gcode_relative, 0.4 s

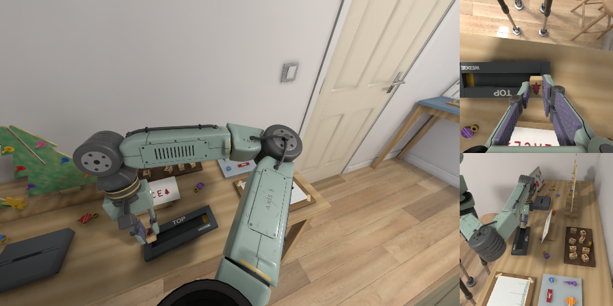R 496 104 70, -16 -1 -99, -9 100 0, 21. Base. Camera 236 -31 495, 73 -28 -63, -36 -93 0

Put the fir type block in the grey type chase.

G91 G1 X-1.4 Y-2.0 Z-2.9 A-0.1 B0.0 C0.1 S16.7
